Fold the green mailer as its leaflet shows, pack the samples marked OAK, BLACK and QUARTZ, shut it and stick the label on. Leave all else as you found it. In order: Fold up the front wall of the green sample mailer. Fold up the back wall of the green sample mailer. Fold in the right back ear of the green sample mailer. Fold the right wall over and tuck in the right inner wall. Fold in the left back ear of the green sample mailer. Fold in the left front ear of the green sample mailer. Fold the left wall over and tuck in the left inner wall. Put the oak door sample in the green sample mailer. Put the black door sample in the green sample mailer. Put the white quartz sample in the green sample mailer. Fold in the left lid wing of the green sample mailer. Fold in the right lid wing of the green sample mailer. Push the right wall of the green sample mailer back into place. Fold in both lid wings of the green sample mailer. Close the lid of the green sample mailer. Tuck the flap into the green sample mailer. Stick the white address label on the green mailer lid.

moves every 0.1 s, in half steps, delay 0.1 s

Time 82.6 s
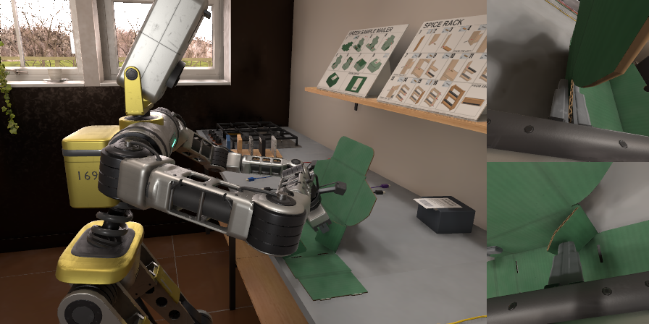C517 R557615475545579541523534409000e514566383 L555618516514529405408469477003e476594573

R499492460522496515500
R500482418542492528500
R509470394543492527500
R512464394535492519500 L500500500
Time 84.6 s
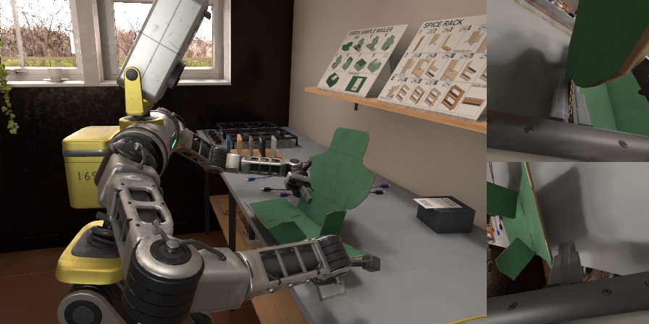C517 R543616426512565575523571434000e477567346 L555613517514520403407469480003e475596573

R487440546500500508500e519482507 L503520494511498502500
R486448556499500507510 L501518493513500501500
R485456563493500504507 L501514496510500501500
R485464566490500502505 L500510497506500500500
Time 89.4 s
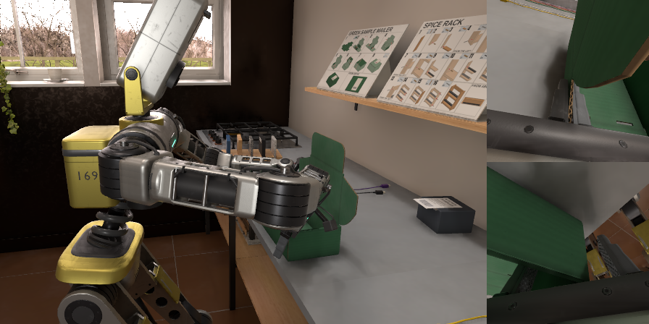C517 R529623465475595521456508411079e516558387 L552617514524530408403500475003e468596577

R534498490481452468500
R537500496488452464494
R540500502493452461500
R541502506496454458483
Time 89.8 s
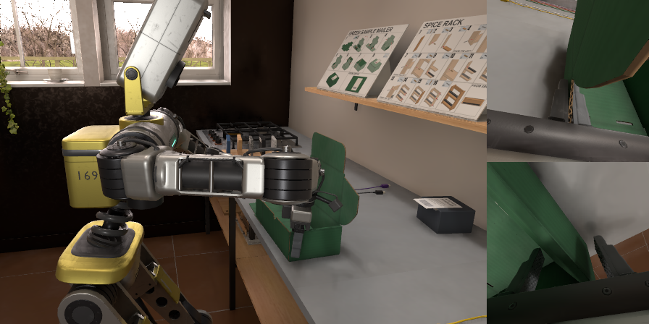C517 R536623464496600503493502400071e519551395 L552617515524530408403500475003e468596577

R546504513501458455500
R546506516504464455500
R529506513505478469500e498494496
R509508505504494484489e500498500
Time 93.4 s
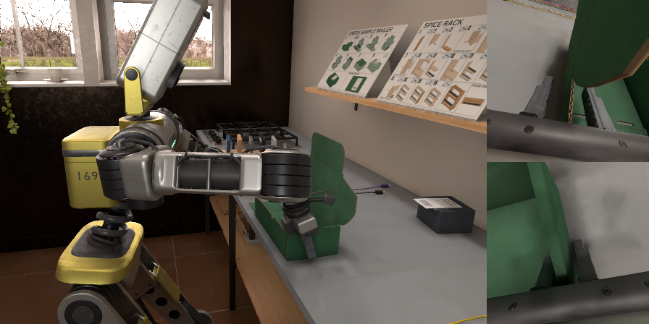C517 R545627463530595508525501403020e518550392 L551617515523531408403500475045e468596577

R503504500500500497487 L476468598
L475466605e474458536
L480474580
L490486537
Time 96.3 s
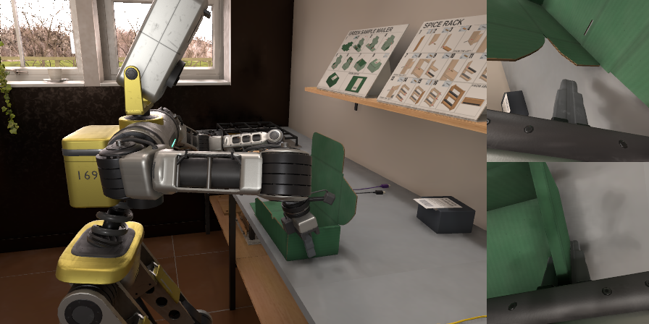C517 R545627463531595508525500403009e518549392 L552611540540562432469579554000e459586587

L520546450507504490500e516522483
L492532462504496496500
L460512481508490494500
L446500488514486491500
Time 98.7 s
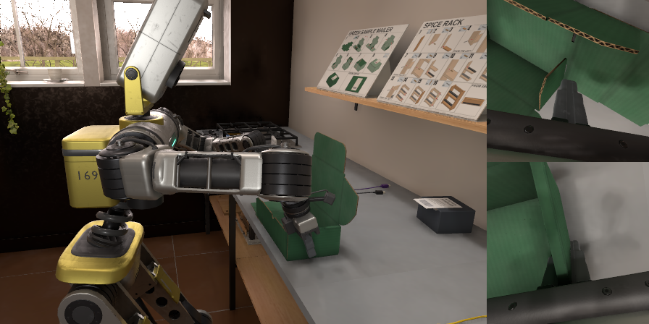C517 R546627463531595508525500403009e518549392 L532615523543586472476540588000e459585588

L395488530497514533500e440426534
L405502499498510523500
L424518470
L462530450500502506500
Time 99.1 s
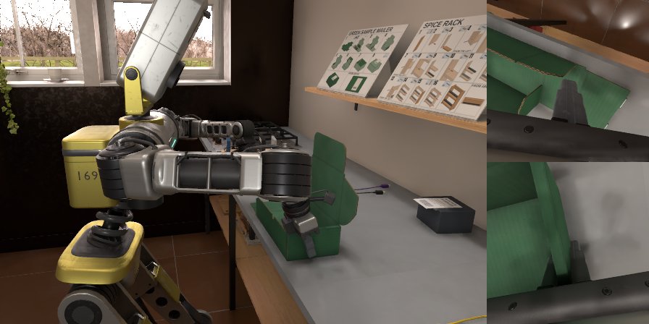C517 R546627463531595508525500403009e518549392 L510612529520592466476538589000e446570596

L503534448
L537520472503500500500
L552506503507498498500
L561498508510498498500
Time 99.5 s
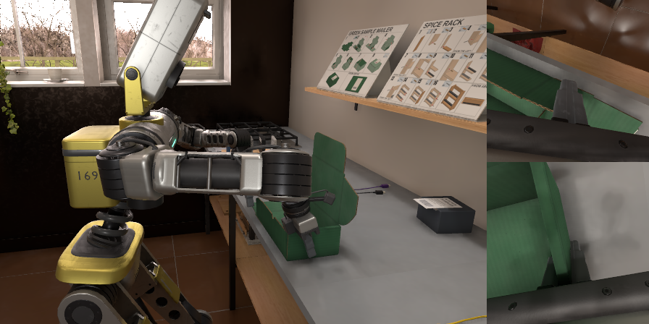C517 R546627463531595508525500403009e518549392 L509618520518593467476537590000e452580592

L564496499511498497500
L559496484513498495500
L551496472514498500500
L541496459514500505500
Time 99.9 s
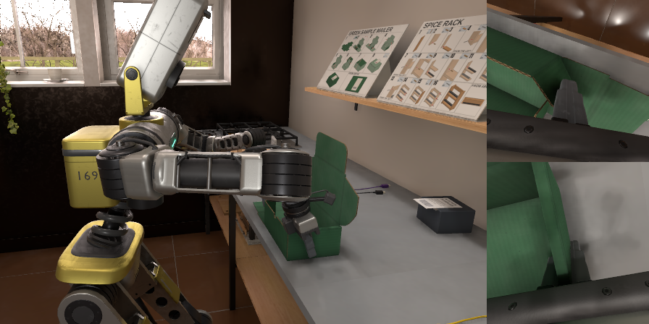C517 R546627463531595508523500403009e518549392 L521618519520595475475529592000e465587585

L528498450513502510500
L514500444512502514500e572504441
L500502439509502517500e565486451
L481504441506502520500e555472464
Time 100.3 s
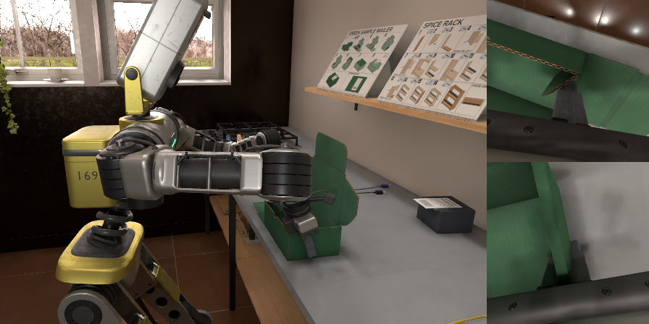C517 R546627463531595508524500403009e518549392 L528617509513598485475518595000e482590572

L467504450505502521500e544470473
L477502472503502514500e524484484
L491500489e507494496
hold
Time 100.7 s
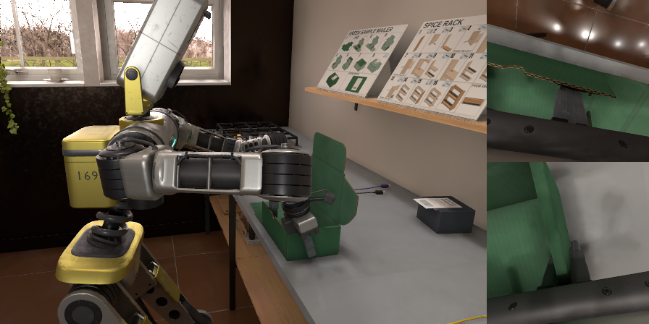C517 R546627463531595508525500403009e518549392 L523618499500599490474510596000e492584566

hold
L517494543487496482500
L531484587473494464500
R499506499499502499500 L515462604468494464500
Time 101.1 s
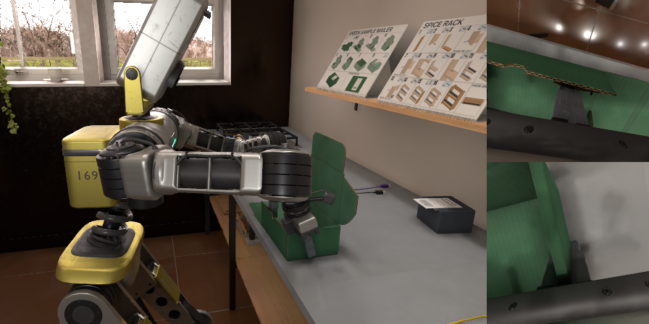C517 R545627463531595509525501403009e518549392 L524617502505599486474515595000e488584570

R499504499501502499500 L490448598467494471500
R499504499507502501500 L481458602470494477500
R499504499513500504500 L481476611473496482500
R499502499516500504500 L484488614474496487500
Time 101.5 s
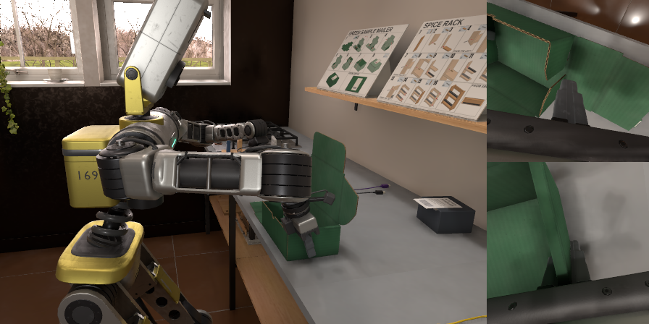C517 R546627463531595510525502403009e518549391 L524609524528589463476543587000e457573593

R500502497519500504500 L487494616477496487500
R501500499519500504500 L489502614478496485500
R501500499516500504500 L490512604481496488500e453436492
L491540574488496492500e481488496
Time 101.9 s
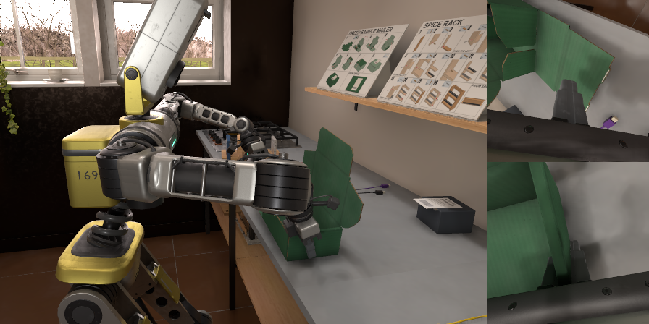C517 R545627463528594522524515404009e515552384 L521607549538577449479561577000e433547597

R500500500503500500500 L494564538
L500564500499500499500
L505548474
L510530454
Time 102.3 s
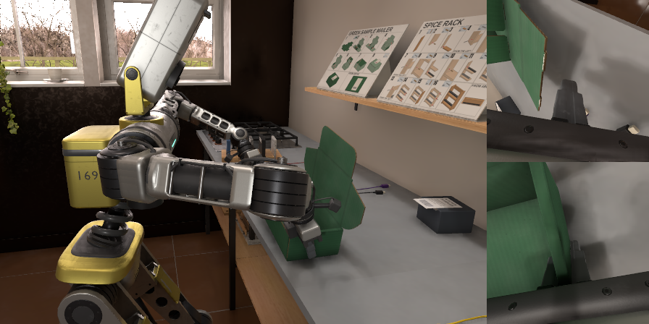C517 R545627463527593525524519405009e514553382 L520618559542573446480566573000e432547597

L515510446
R500500500496500499500 L511474456496500499500
R500500500491500497500 L506442473491500497500
R501502501486500495500 L508428471489500498500
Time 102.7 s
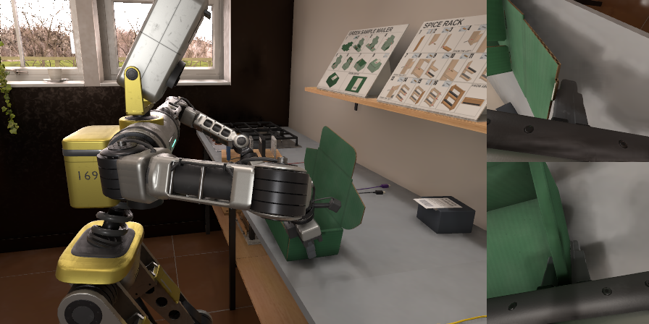C517 R546627463527593524524517405009e515552383 L522620549542572445480567572000e435552598

R501504501483500495500 L510432460489500498500
R499504501483500495500 L514444450
R499504501486502495500 L517454441499502499510
R499506501490500496500 L516462436504502501500
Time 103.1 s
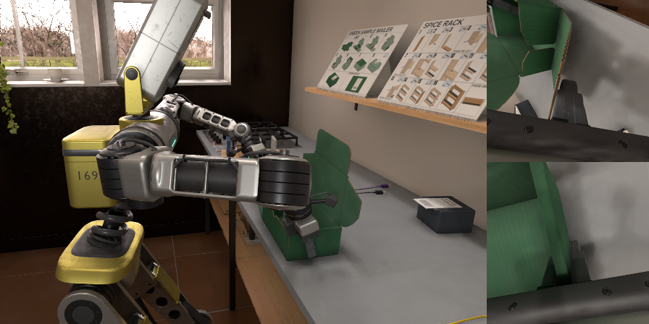C517 R546627463530594513525506403009e517551389 L524606541543568440481571567000e435551598

R499506501493500499500 L518470434509500503526
R500506500 L519478436513500504500
L518486437516500504540
L519498441516498504529
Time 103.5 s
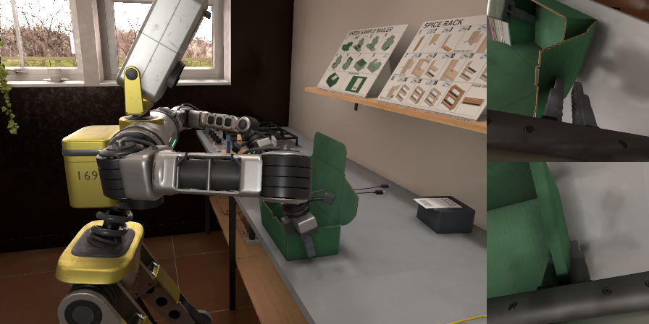C517 R545627463531595508525500403009e518550392 L528599527541572444481567572025e445562597

L517510447517498505525
L513516463527498506500
L512516478538498506516
L511520486533498503500
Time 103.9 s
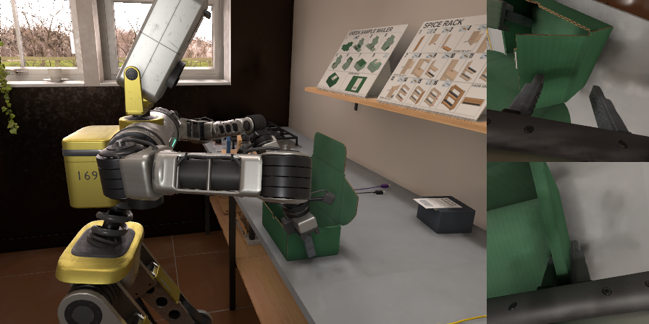C517 R546627463531595508524500403009e518550392 L531600516539581457478554582065e462574591

L508526488517498502510
L505536491500498500500
L505538489490500496484
L505538483496500499500e498512496
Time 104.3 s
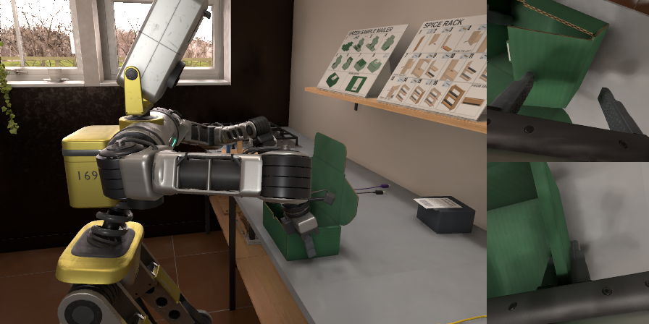C517 R546627463531595508524500403009e518550392 L533605513538587469476542588091e471578586

L506534476507500504489
L505528480524500506500
L503526491537500510492
L501530499543500513500
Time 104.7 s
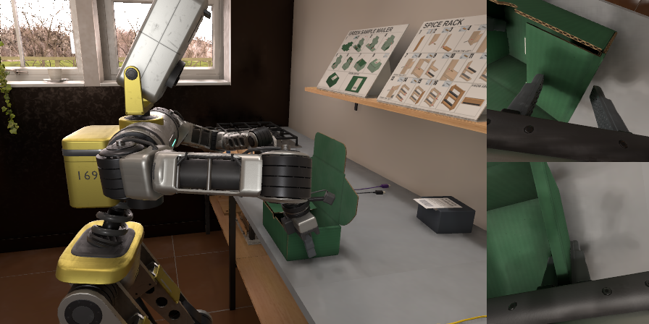C517 R546627463531595508524500403009e518550392 L534612509537589474476536590065e475581582

L500536503541500511492
L499542504529500508500
L499546504516500504500
L499536507513500501500
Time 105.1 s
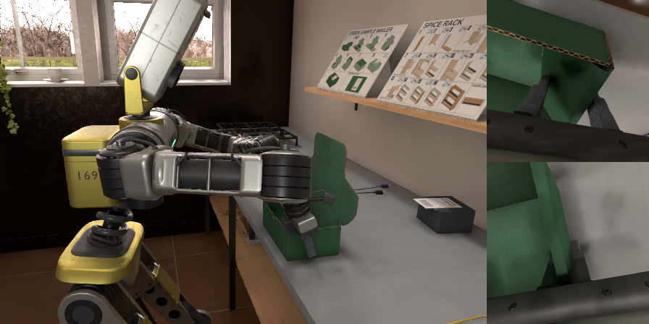C517 R546627463531595508524500403009e518550392 L534619509530595500474508596050e487582573

L499522510514500497493
L499510513
L498504511503500500485
L499498513
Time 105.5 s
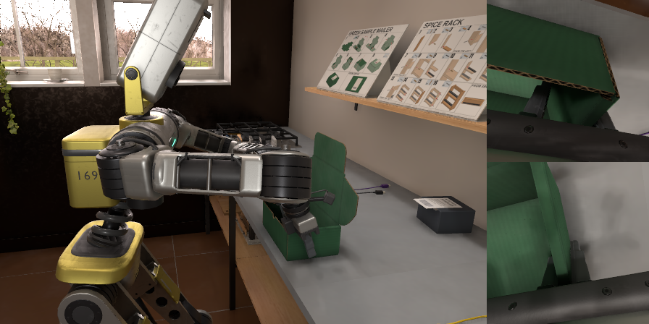C517 R546627463531595508524500403009e518550392 L534625511531595508474500597043e487584571

L498498511500500500490
L498498511503500500490
L499500510504498501490
L499498507504498501490
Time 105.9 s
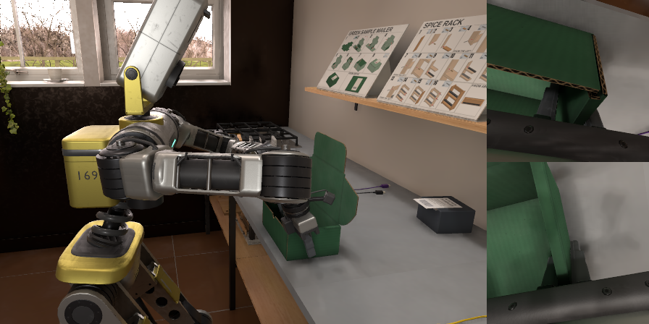C517 R546627463531595508524500403009e518550392 L533624513532594507475502597022e485583573

L500500503501500501491
L501500501501500501500
L501500499
hold
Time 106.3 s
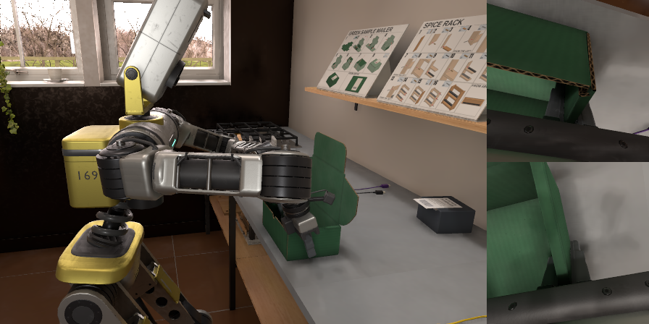C517 R546627463531595508524500403009e518550392 L533624514532595508475500597010e485583574

hold
L501514499
L501526499
L500536500
L500542500
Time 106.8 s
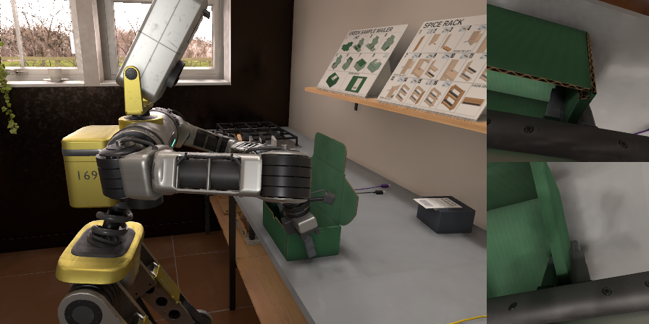C517 R546627463531595508524500403009e518550392 L533625514532594508475500597010e484584574

L500536500
L500536500
L500538500
L500540500500498500510
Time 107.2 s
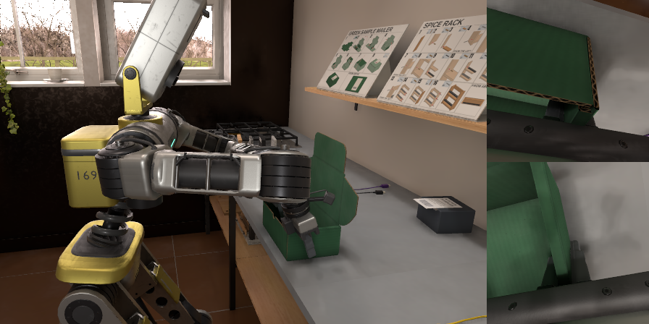C517 R546627463531595508524500403009e518550392 L533627514532595508474500597010e484585574

L500542500
L500544500
L501544501
hold
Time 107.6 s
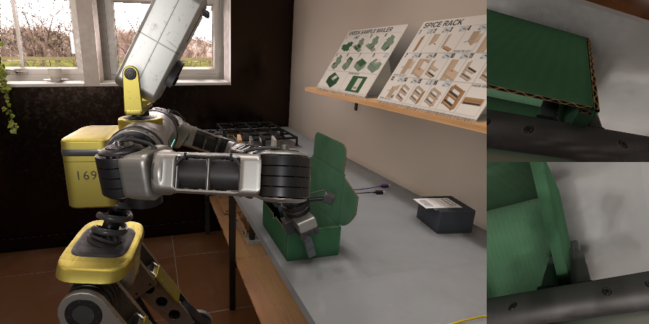C517 R546627463531595508524500403009e518550392 L533628514530595507474501597020e484585574

hold
L503532503
L503520503
L503510503e503496500
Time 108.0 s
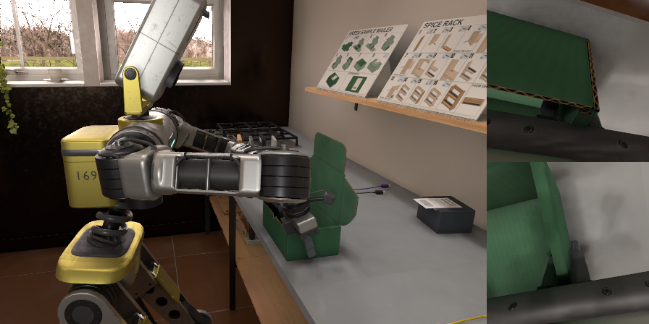C517 R546627463531595508524500403009e518550392 L533628514529595506474501597020e484585574

L503502503
L503502503504500496500
hold
hold
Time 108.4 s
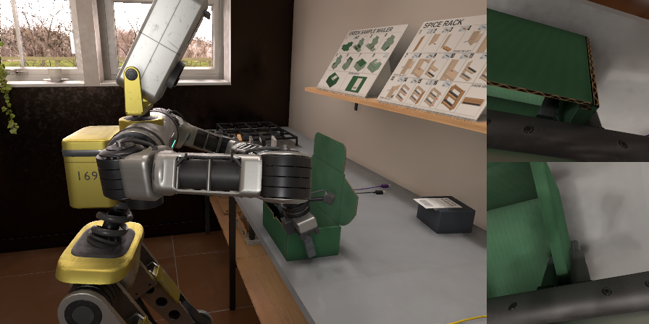C517 R546627463531595508524500403009e518550392 L533627514530595508474500597020e485584574

hold
L501506499501500499486
hold
L500506500
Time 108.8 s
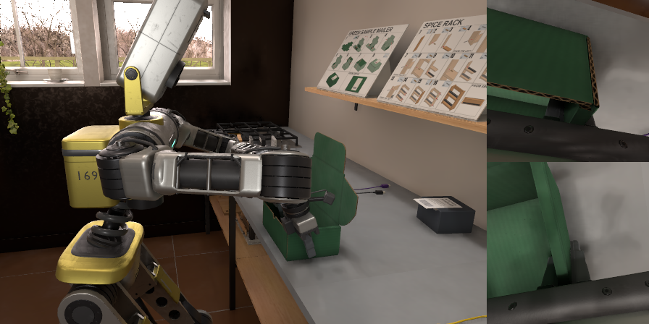C517 R546627463531595508524500403009e518550392 L533627514531595508475500597010e485584574

L500506500500498500500
R494504521 L495504520
R485500557e512498552 L486502556
R477500586e515500577 L481500584
R476498593e512508583 L479500593
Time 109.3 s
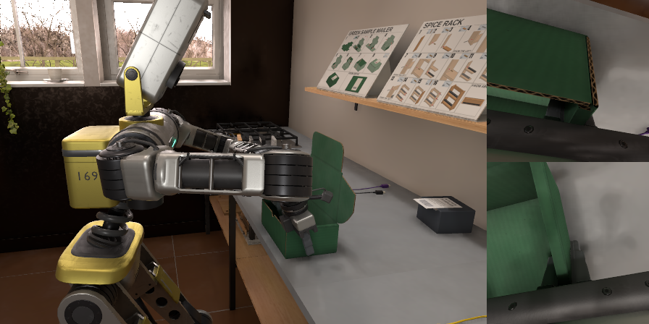C517 R544627468531595508524500403009e519550397 L532627519531595508475500597009e481582578

R476500593e507508583 L479500590
R475500591 L479500590
R475500591 L479500590
R475504591 L477504591
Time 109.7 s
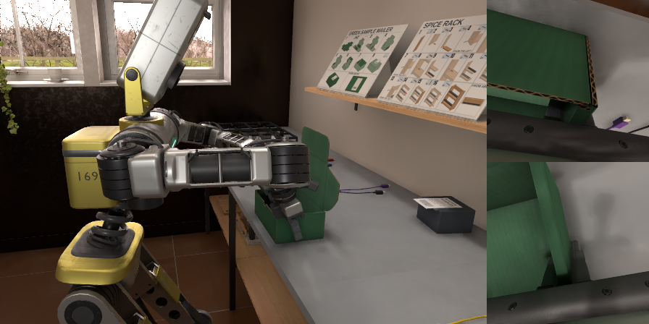C517 R540627488531595507524500403009e521552415 L527627539531595508475500597009e464575590

R481506570 L482504568
R488504536 L493506534
hold
hold
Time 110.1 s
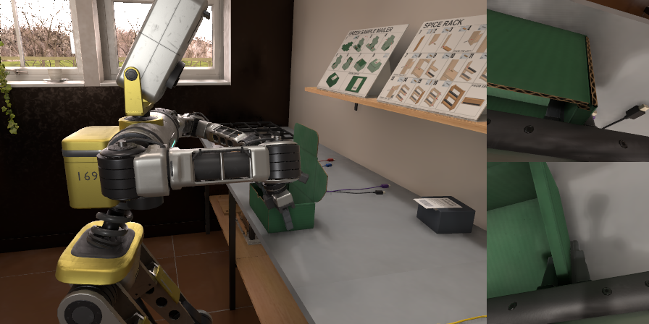C517 R536627502531595507524500403009e519554428 L523627553532595508475500597009e452567595

R499504501501498499526 L501506501500498500526
hold
hold
hold
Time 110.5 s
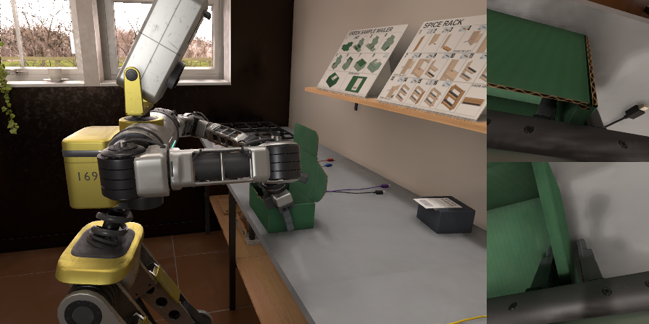C517 R536627502531595508525500403035e519554428 L523627553532595508475500597035e452567595

R497496500 L500498500
R489456498e500466494 L491458497
R480410495 L481414493
R474388489 L473392491
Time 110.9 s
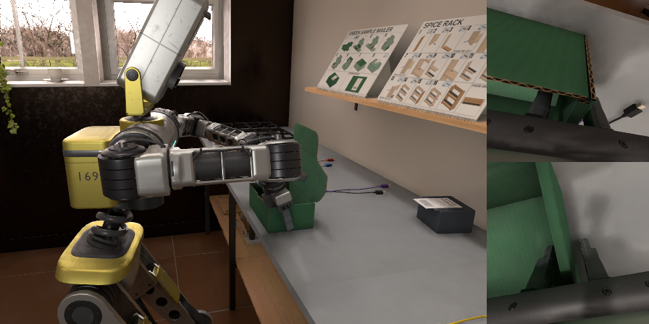C517 R535623502531595508525500403035e519551428 L523624553531595508474500597035e451566596

R472396480499502501500 L474398487501504501500
R477418454499504504500 L481416477503518506500
R482444426499504507503e499460428 L487436461505532510504
R486464401499506510500 L493454446506546511500
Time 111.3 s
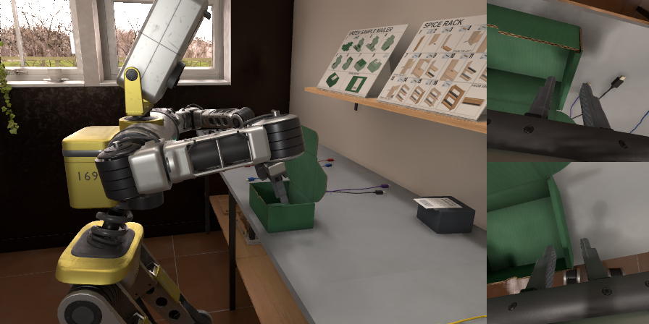C517 R529601496531595508523500403035e519540421 L517602550531595508480499598035e451561596

R487474389499508510500 L495466438507554513500
R488478384498508511500 L497472436509558514500e576508475
R489478383498508511503 L497472436509558514504e574500474
R488478384498508511500 L495472438509558514500e571478468
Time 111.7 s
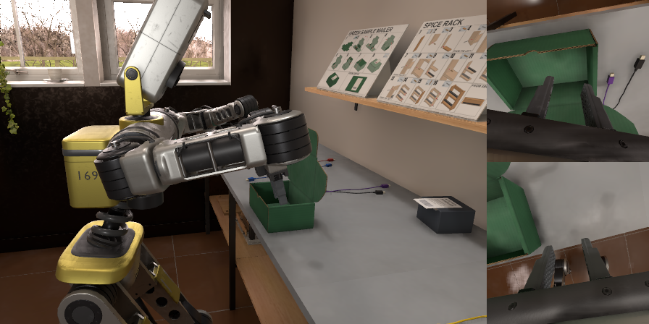C517 R526594473525597506518501402038e517535398 L516593537524597502519493598039e465563592

R487478383498508511500 L495470438509558514500e567462467
R487478383498508511500 L495470438509558514500
R487478383496508510504 L495474444507554513500
R488478384496508510500 L498484465503532508500
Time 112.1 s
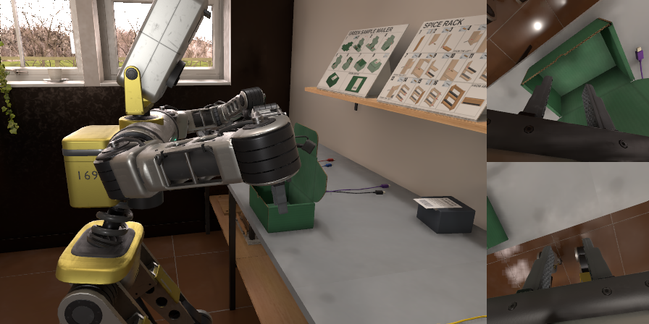C517 R523589448517598503513501401041e507536374 L515587523514599501560491579043e480557585

R490480391498508511500 L500494489500510503503
R494486434e461512460 Le488456510
R499496477e483496486
R500502497
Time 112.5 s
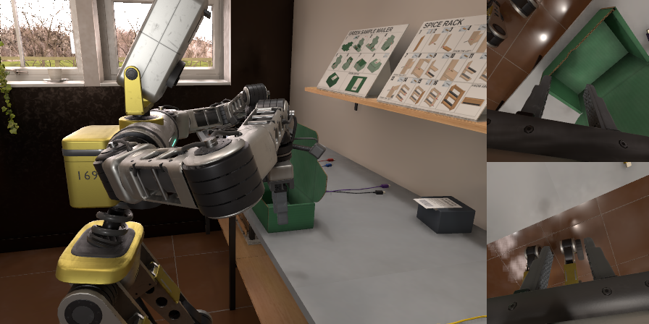C517 R521584427511599502508501400045e495539358 L515585518510599501572492569046e484553582

hold
hold
hold
hold
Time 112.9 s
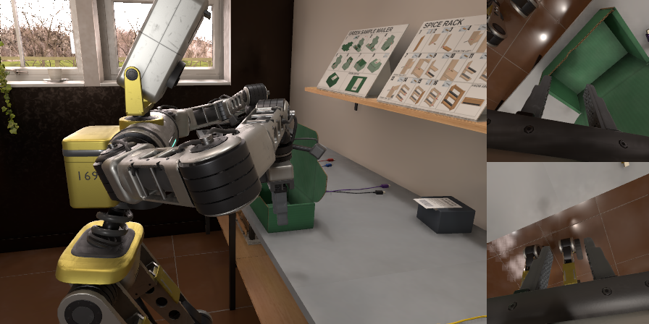C517 R521585427511599501508500400045e494538357 L515585519510599500571492570046e483551583

B499500498
B498500494
B495500488
B493500481
B491500473
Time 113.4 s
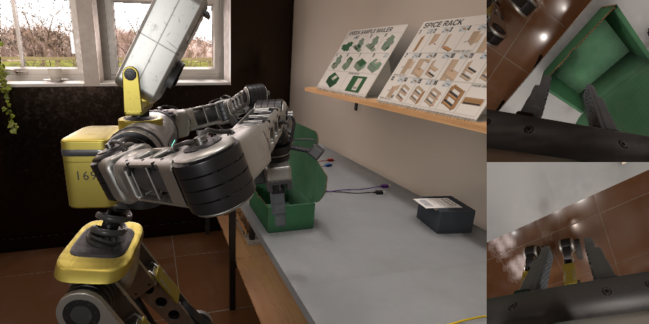C517 R519585425511599501506500400045e491538356 L515585517510599500573492568046e484551581

B489500467
B486501461
L499500499 B484501456
R499498499500502500500 B482501450
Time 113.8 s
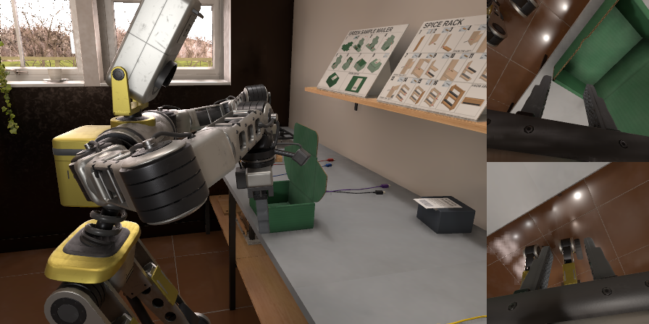C517 R510585416511599500496500400045e475538351 L514585508510599499579492561046e490551575

B481501445
B479501440
L500500500 B477501435
B476502431
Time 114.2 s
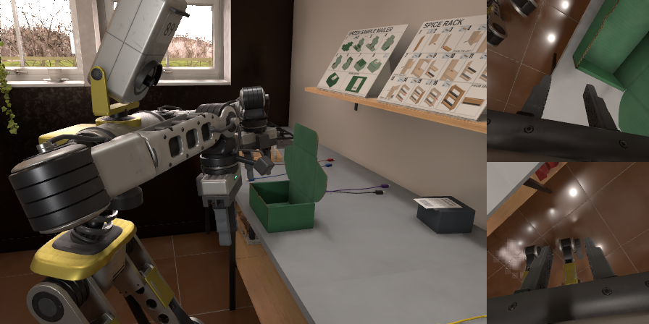C517 R492585404510599498479500402045e447538345 L512585494510599498588492547046e499551564

B475502428
B474502425
B473502421
B472502419
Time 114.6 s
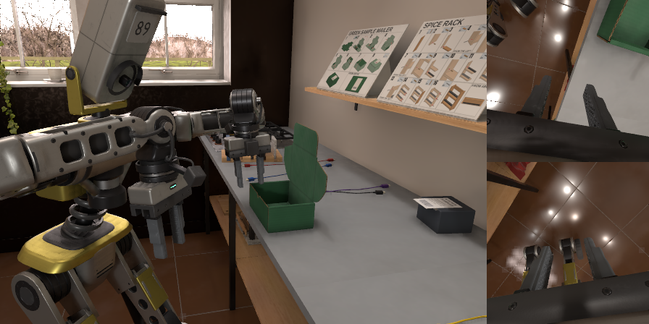C517 R466585392510599496458500409045e408538345 L505585476509599495596492527046e508551547

L500500500 B471502418
B471502417
B471502416
B471502416
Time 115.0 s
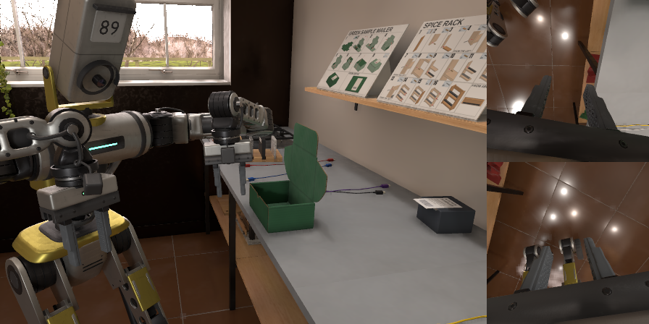C517 R433584386509599494437500423045e366538354 L492585457508599493600492502046e513551525

L500500500 B471502417
R499500501 B471502418
B471502420
R500500500 B472502422
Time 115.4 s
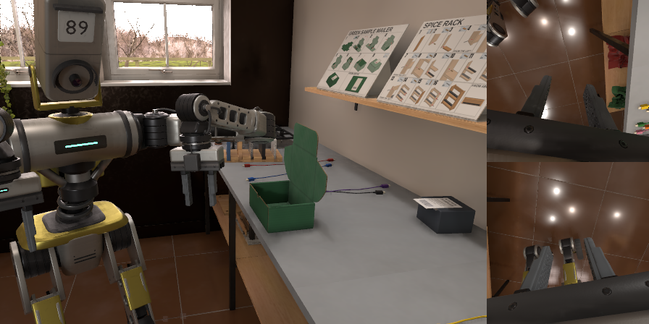C517 R400585389507599492419500441045e327538375 L474585443506599492597492477046e512551503

B474502424
B475502427
B476502431
B477502435
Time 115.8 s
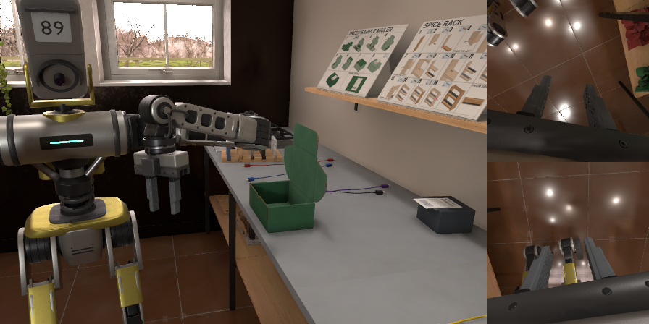C517 R371585398505599490408500462045e296538402 L456585433504599490589492455046e506551483

B479501439
B481501444
B483501450
L501500501 B484501456
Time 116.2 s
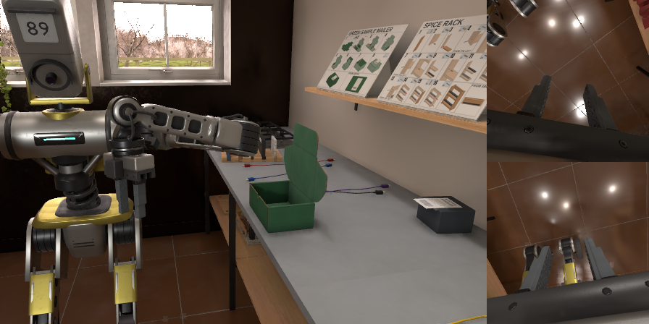C517 R349585411503599490402500480045e277538428 L440585429502599490579492439046e499551469

B486500461
R501500499 B488500467
B491500473
B493500480
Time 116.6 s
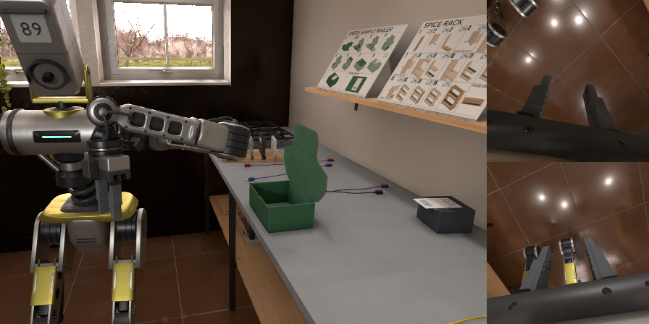C517 R337585421501599489400500492045e268538447 L429585429501599490571492430046e493551461

B496500487
L503500500 B498500494
R503500500 B497500501
L500500500 B491500509
